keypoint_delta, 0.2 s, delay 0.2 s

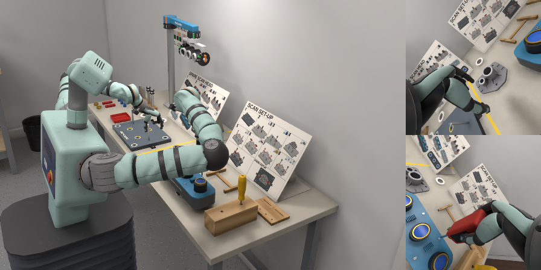R 9 672 1300, -1 100 -3, 71 3 70, 36, tips 13 14 105, 17 63 105, 3 64 106. L -214 776 1580, -1 100 0, -91 -1 -42, 40, tips 13 -3 105, 13 -75 105, 6 -37 62. Base. Camera 1746, 1 46 89, 100 -1 0

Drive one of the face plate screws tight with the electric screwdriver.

R499501500511501510489500489t502524494i500484496m500491498 L500500500503500502495500498t500499500i500500500m500500500 B500500500
